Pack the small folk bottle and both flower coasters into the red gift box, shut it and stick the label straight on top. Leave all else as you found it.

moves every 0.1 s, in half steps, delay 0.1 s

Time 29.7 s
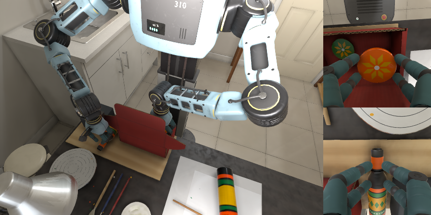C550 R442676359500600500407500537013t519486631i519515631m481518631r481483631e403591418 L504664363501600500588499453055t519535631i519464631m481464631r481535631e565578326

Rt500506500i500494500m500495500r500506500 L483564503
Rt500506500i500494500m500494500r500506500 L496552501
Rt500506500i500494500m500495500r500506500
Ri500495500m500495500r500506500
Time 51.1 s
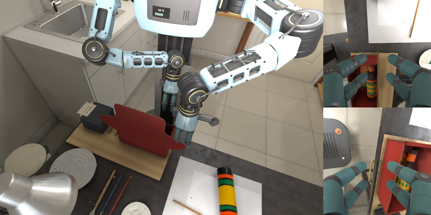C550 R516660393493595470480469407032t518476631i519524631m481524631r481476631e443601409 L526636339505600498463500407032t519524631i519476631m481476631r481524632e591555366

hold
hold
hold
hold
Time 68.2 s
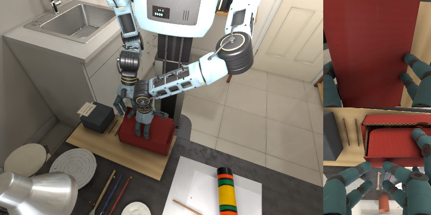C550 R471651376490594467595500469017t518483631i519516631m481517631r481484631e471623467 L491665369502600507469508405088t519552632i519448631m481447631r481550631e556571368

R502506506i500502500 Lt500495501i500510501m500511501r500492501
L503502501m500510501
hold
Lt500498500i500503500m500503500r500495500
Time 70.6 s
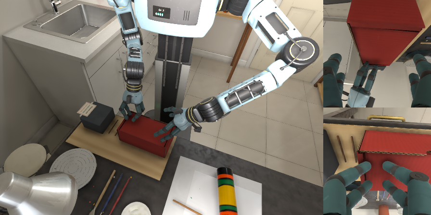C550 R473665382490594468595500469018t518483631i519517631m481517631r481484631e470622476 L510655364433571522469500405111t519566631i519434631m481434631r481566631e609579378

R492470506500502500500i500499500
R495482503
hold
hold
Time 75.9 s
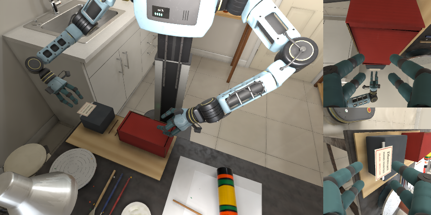C550 R404668404564572473566431472043t518471631i519530632m481530631r481470632e414605476 L510655364433571522469500405039t519528631i519472631m481472631r481528631e609579378

R537534487t500505500i500494500m500495500r500506500
R537526487t500505500i500494500m500495500r500506500
R532516490t500505500i500494500m500494500r500506500
Rt500505500i500494500m500494500r500506500
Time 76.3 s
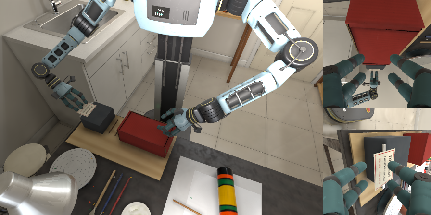C550 R409672401565572473566430472032t518476631i519524632m481525631r481476632e415606475 L510655364433571522469500405039t519528631i519472631m481472631r481528631e609579378

R511502498t500505500i500494500m500494500r500506500
Rt500505500i500494500m500494500r500506500
Rt500505500i500494500m500494500r500506500
Rt500505500i500494500m500494500r500506500
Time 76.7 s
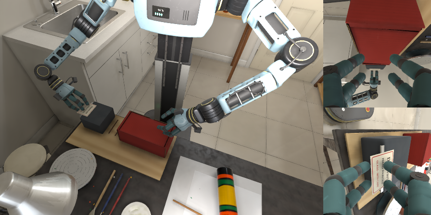C550 R411673401564572473566430472019t518482631i519517632m481518631r481483632e416607475 L510655364433571522469500405039t519528631i519472631m481472631r481528631e609579378

Rt500505500i500494500m500494500r500506500
Rt500505500i500494500m500494500r500506500
Rt500505500i500494500m500494500r500506500
Rt500505500i500494500m500494500r500506500
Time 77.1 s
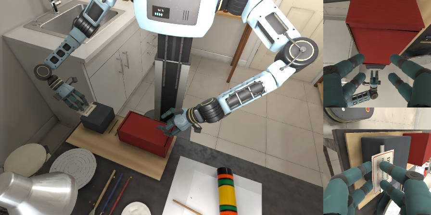C550 R411673401564572473566430472006t518488631i519511632m481511631r481489632e416607475 L510655364433571522469500405039t519528631i519472631m481472631r481528631e609579378

Rt500505500i500494500m500494500r500506500
Rt500505500i500499499m500497499
Rt500502499i500495498m500496498r500504498
Rt500506496i500486493m500487493r500513493
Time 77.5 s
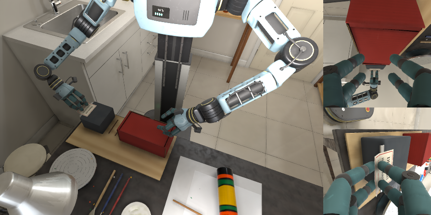C550 R411673401564572473566430472000t518493631i519509632m481509632r481493632e416607475 L510655364433571522469500405039t519528631i519472631m481472631r481528631e609579378

R503498501502500503500t500511494i500477487m500478488r500520488
R504492499505500511500t500514493i500474485m500474486r500523486
R506488498508500519500
R509482499509500528500t500512494m500476486
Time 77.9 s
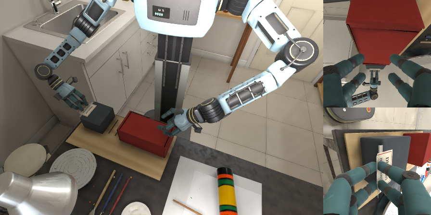C550 R412672400562574474568433471000t518495630i519506631m481507631r481495631e416607475 L510655364433571522469500405039t519528631i519472631m481472631r481528631e609579378

R512478497511500531500
R518472495511500531500i500477486
R522466493510498529500
R523462491510498525500 L504498502500500500500
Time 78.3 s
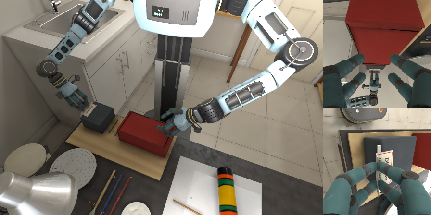C550 R413670400549585480578447467000t518494630i519505631m481506631r481495631e415605479 L510655364433571522469500405039t519528631i519472631m481472631r481528631e609579378

R522454493507500522500
R520452494506500515500
R518452495503500512500
R515452497
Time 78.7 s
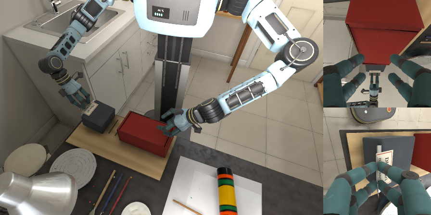C550 R417663398538591484584459465000t518495629i519505631m481506631r481496630e413602481 L510655364433571522469500405039t519528631i519472631m481472631r481528631e609579378

R516466499502502503500
R517464496501506502500
R523462491500516500500
R545460484499536503500
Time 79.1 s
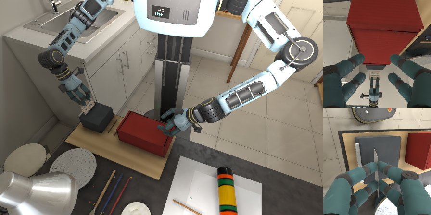C550 R419658397536592484584460463000t518495630i519505631m481506631r481496630e412601481 L510655364433571522469500405039t519528631i519472631m481472631r481528631e609579378

R572468475498554504500
R607478461496572505500
R633490450493584505500e573564496
R652494442492590503500e597580482
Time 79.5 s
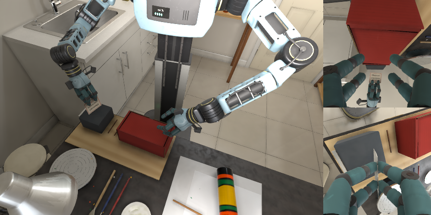C550 R430654393527593474571463440000t518495630i519505631m481506631r481496630e416603484 L510655364433571522469500405039t519528631i519472631m481472631r481528631e609579378

R658498438488594501500e622586470
R660498436484594499500e644582462
R662498435481594496500e663570459
R662498435478594496500
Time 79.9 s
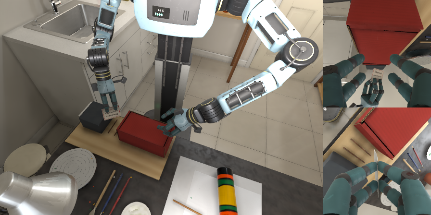C550 R454654383509591460533459415000t518495630i519505631m481506631r481496630e433616480 L510655364433571522469500405039t519528631i519472631m481472631r481528631e609579378

R658500438477590494500
R649500442477584494500
R630500450478572493500e633502453
R604498460482558495500e592496454
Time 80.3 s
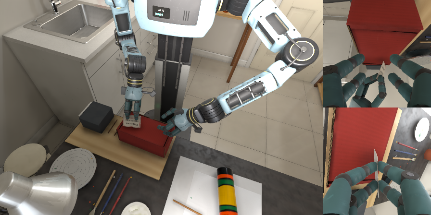C550 R481654371486585449484448416000t518495629i519505631m481506631r481496630e467623471 L511655364433571522469500405039t519528631i519472631m481472631r481528631e609579378

R574500474485540496500e552498462
R541500486491524497500e525498476
hold
hold
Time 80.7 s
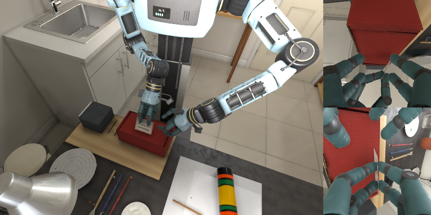C550 R490654367478582447469443424000t518495630i519505631m481506631r481496630e473623466 L511655364433571522469500405039t519528631i519472631m481472631r481528631e609579378

R499502503500500500500
R499500503
hold
Re484504491
Re469508483
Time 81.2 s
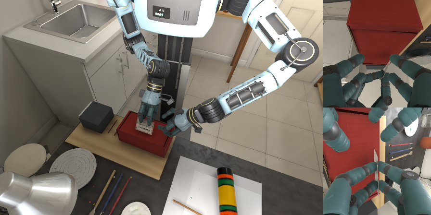C550 R491654367478582447469443424000t518495630i519505631m481506631r481496630e473623466 L511655364433571522469500405039t519528631i519472631m481472631r481528631e609579378

R499502503e455510477 L498502501
R498512504e462508483 L494514492500508500500
R499526506502500499500 L491526487500516500500
R501534509511500495500 L491534487
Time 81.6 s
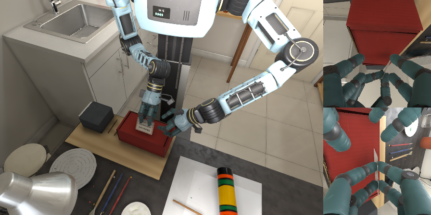C550 R491655367478582447469443424000t518495630i519505631m481506631r481496630e468624463 L511656363433571522468500405039t519528631i519472631m481472631r481528631e608579378

R505538514522500490500 L493536493
R504536517533500487500 L497532499
R504532517539500483500 L498528501
R503526512544500482500t500511494m500476485 L499522503
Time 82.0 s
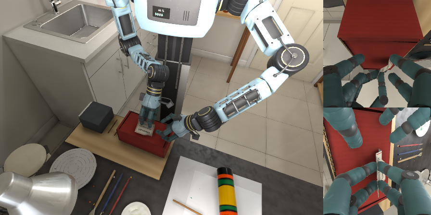C550 R491661369481587455467451419000t518495630i519505631m481506631r481495631e468624462 L509661361434570527462500407039t519528631i519472631m481472631r481528631e604584377

R504520509547500480500e514496442 L498516501
R502514506547500480500e500496430 L499512503
R499508503545500481500e488494426 L499510503e496514505
R497504499531500486500e489496445 Le497514507
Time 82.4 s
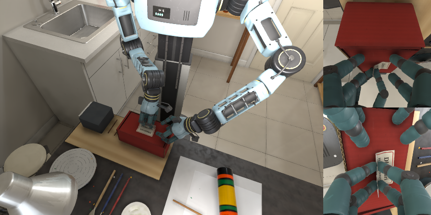C550 R492665371490597478463476410000t518494629i519505631m481506631r481495631e471624454 L509664361434570526462499407039t518527631i519472631m481472631r481528631e603585378

hold
Lt501502501
hold
Lt502503501
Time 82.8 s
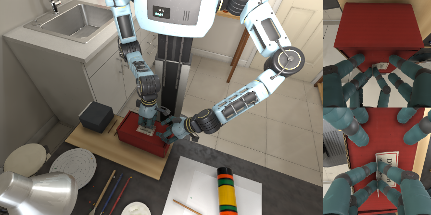C550 R492666371496600492462491408000t518494629i519505631m481506631r481495631e469623447 L509664361434571526462499407038t518526630i519472631m481472631r481528631e604587378

hold
Lt502503501
hold
R496500501
Lt502504501
L499508503503502498500t502504502
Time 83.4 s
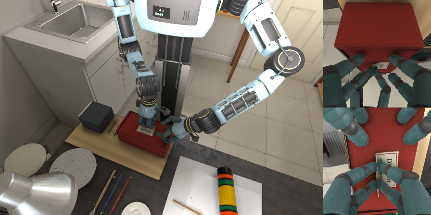C550 R492666371496600492462491408000t518494629i519505631m481506631r481495631e469623447 L509664361434571526462498407038t518527631i519472631m481472631r481528631e604587378

hold
Lt502504502
Lt503505501
hold
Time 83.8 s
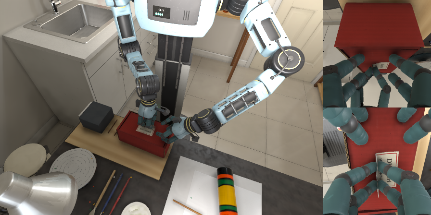C550 R492666371496600492462491408000t518494629i519505631m481506631r481495631e469623447 L510664361434571526462499408038t518527631i519472631m481472631r481528631e603586378

R499500498508502497500t500505498i500488494m500487493r500512494
R498502497519506492500t500501500i500501500m500499500r500499500e492494464 Lt502506501
R497506495528506488500t500498500i500502500m500502500r500498500e484490448 L499510503
R495510493531504486500t500496500i500504500m500504500r500496500e475488442 L499510503
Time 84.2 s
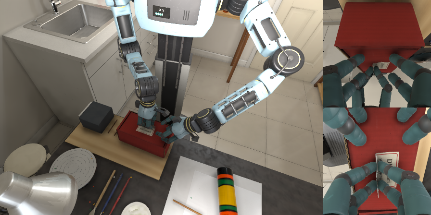C550 R492666371498600497460497408000t518494630i519507631m481507631r481494631e469623445 L509664361434571526462498408039t519527631i519472631m481472631r481528631e603586378

R497510495527502486500t500493501i500507500m500507500r500492500e479488451
Rt500491501i500508500r500491500
R497504499t500491501i500509500m500508500r500492500
Rt500493501i500509501m500508501r500494500 Lt501506501
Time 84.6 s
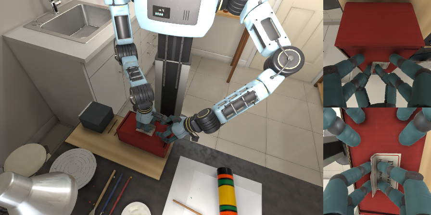C550 R492667371505599510459512409007t518486630i519509629m481509629r481487631e466621437 L509664361434571526462499408039t519527631i519472631m481472631r481528631e603586378

Ri500510502m500509502r500496500
Rt500501500i500502502m500502502r500503499
Rt500504499i500499501m500499501r500506499 Lt502506501
hold
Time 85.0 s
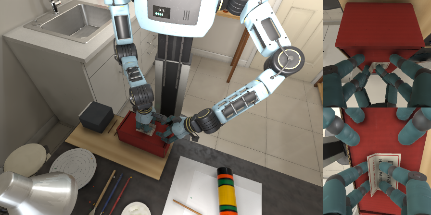C550 R492667371505599511459512409012t518483631i519511629m481510629r481486631e466621437 L510664361434571526462499408039t518528631i519472631m481472631r481528631e603586378

Rt500501500r500501500 Lt502507501
R501500504504500499500t500497501i500501500m500501500r500496501
R502496506t500495501i500504500m500503500r500493501
R502490506t500493501i500506500m500506500r500492501
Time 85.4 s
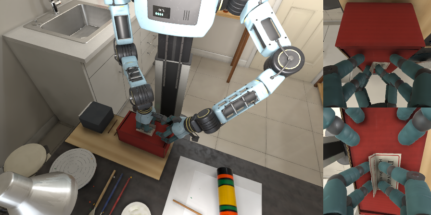C550 R492667371505599512459513410010t518484631i519510629m481509629r481487631e466621437 L510664362434571526462499408039t519528631i519472631m481472631r481528631e603586378

R501482504498500501500t500489500i500513501m500514501r500487500
R498476501492500503500t500488500i500516502m500517502r500486500
R493474497485500506500t500488499i500517501m500516501r500487499
R489478491474500511500t500496500i500510501m500513501r500489499
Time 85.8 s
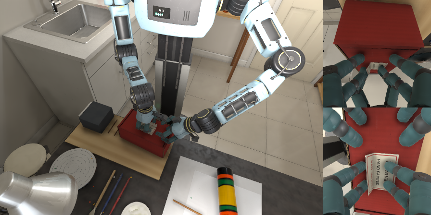C550 R492665371504599510459511409033t518473631i519522630m481521630r481478632e466621437 L509664361434571527461499408039t518527631i519472631m481472631r481528631e604586378

R490482490475500513500t500502500i500502501m500506501r500490499
R494490492t500504500i500494500m500494500r500505499
R498498494491500504500t500511497i500481495m500479495r500521495
R498500497t500501500i500499500m500498500r500504500
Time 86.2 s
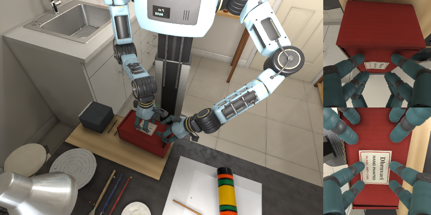C550 R491663369499600497459497409031t518475630i519522630m481523630r481476630e464622440 L509664362434571526462499408042t519530631i519472631m481472631r481528631e603586378

Rm500503501r500498501 Lt502504501
R498500501500500500500
R496502498 Lt502504501
R490508485493504505500 Lt502503501
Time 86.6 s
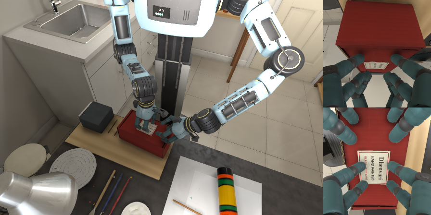C550 R491663369499600497459496409035t518474631i519525631m481525631r481475631e464622440 L509664361434571526462498408041t519530631i519472631m481472631r481528631e603586378

R484518470487506506500
R485524471487506506500
R489524483
R499518503
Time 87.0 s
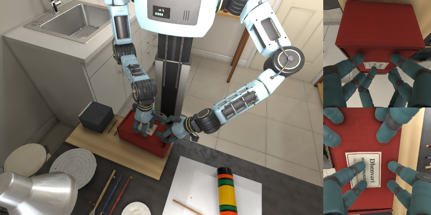C550 R489666365496600492456491410036t518474631i519525631m481525631r481474631e464622440 L509664361434571526462498408041t519529631i519472631m481472631r481528631e603586378

R508512519 Lt501503500
R513510530502502499500
R515510533505500497500
R512508528514500493500r500497501 Lt502502501
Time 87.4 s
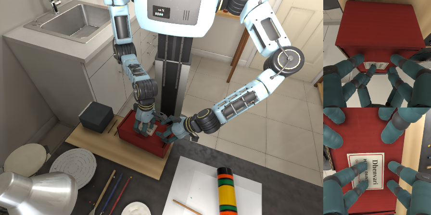C550 R490667367496600491456490411032t518477630i519526631m481525631r481477630e464622441 L509664361434571526462498408041t518529631i519472631m481472631r481528631e603586378

R508508519524500489500t500495501r500495501
R503506508522500490500r500494502 Lt502501501
R498506497
R495506493t500500501r500499500
